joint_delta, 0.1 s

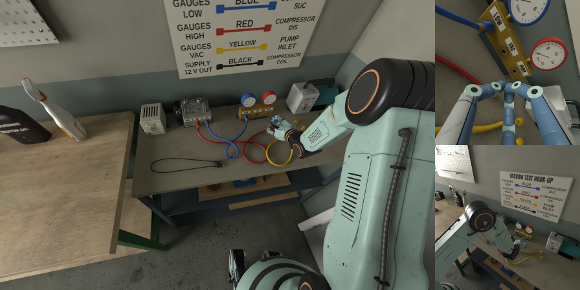R joints 11 40 116 -32 -51 70, 620 -26 70, 87 24 -43, 44 -78 46, 0, tips 0 -11 145, 2 -1 141, -4 6 144. Torso joints 278. Base. Camera 45 214 667, 58 3 -82, 6 -100 0

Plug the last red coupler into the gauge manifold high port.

R497523472519508497500t500501502i503504505m498497503 B500500500
